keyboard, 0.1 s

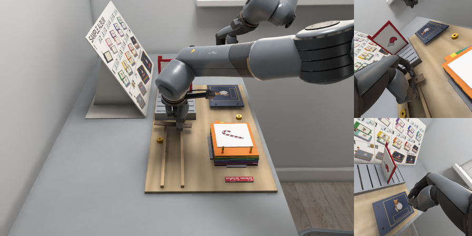R 151 434 1045, 1 100 0, -58 1 81, 0, tips 16 41 123, 24 54 124, 6 52 124, -13 41 62. L 2 553 853, 1 100 0, 4 0 -100, 6, tips 17 -30 108, 25 -60 109, 6 -44 64, -13 -41 58. Base. Camera 582, -1 53 85, 100 1 0

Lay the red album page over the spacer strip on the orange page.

R> a7 r8 e4 z11 L> d1 r12 s1 x6
